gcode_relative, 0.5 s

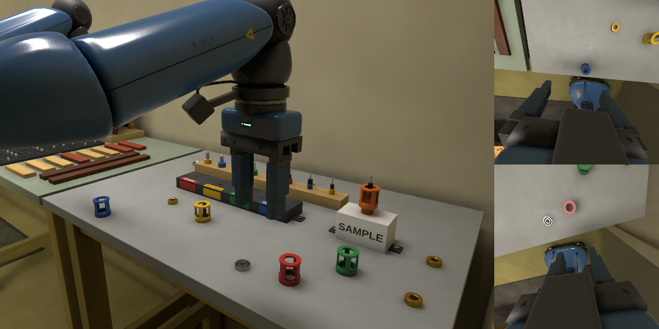R 585 -230 1018, 0 0 -100, 0 -100 0, 46. L 577 271 1057, 0 0 -100, 0 -100 0, 94. Base. Camera 260 -508 1203, 70 65 -30, 68 -73 0

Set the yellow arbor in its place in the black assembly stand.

M100 (base) 25.7 0.0 0.4
